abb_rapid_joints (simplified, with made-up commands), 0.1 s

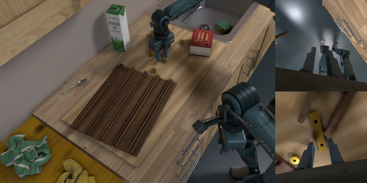R joints 92 46 -106 77 -85 77 -97, 540 -313 35, -1 0 -100, -80 -60 1, 30. L joints 92 58 -73 115 99 -106 -123, 400 250 205, 1 0 -100, -1 -100 0, 24. Torso joints 444. Base. Camera 580 609 878, 7 -65 -76, -100 0 -8
T_ROB_R: MoveAbsJ [92.0,46.4,-105.6,76.8,-85.1,77.0,-97.1], v10, fine, tool0;
T_ROB_R: g_MoveTo 30.5;
T_ROB_L: MoveAbsJ [92.4,58.3,-72.7,114.6,99.0,-106.5,-122.6], v10, fine, tool0;
T_ROB_L: g_MoveTo 24.4;
Set_torso [444.1];
Set_base [0.0,0.0,0.0];

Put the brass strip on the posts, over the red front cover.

T_ROB_R: MoveAbsJ [91.0,46.4,-105.9,76.7,-85.4,75.4,-97.2], v80, fine, tool0;
T_ROB_R: g_MoveTo 10.5;
T_ROB_L: MoveAbsJ [92.3,58.3,-72.8,114.6,98.9,-106.4,-122.6], v10, fine, tool0;
Set_torso [445.1];
